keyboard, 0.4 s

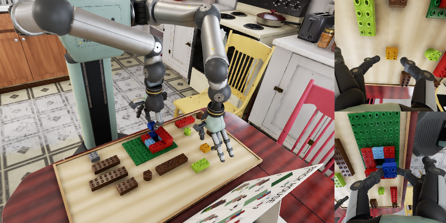R -22 560 666, 0 100 0, -58 0 81, 25, tips 0 -23 144, 23 78 145, 0 20 146, -23 84 143. L 202 596 613, 1 100 1, -54 0 84, 47, tips 0 33 145, 23 -103 129, 0 -31 147, -23 -103 129. Base. Camera 1411, 4 60 80, 100 -7 0

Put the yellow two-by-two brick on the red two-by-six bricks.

R> f6 x15
